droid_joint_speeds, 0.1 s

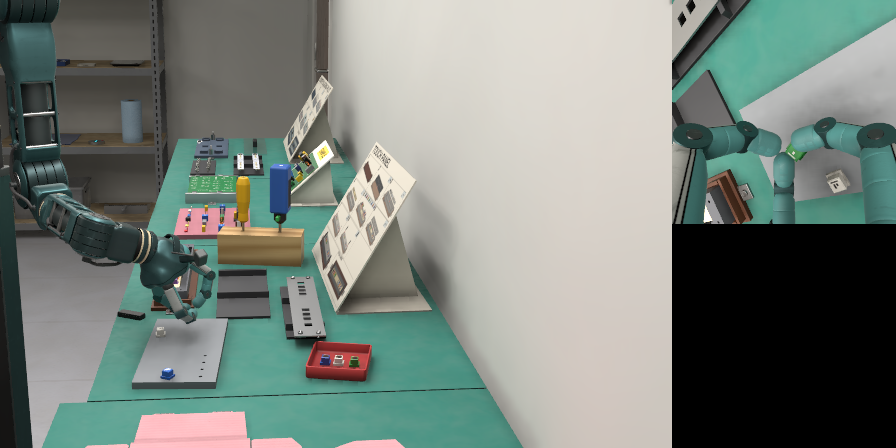R joints 36 -4 93 69 -86 90, 413 -28 50, 32 37 -87, -56 -66 -49, 12, tips 0 -12 133, 14 8 137, -14 8 137. Torso joints 765. Base. Camera 1130 -1434 638, -30 92 -26, 95 31 1

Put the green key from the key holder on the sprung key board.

[-0.44, -0.30, 0.60, -0.10, -0.32, 0.18, 1.00, 0.000, 0.000, 0.000, 0.000, 0.000, 0.000, 0.000, 0.000, 0.000, 0.000, 0.000, 0.000, 0.00]
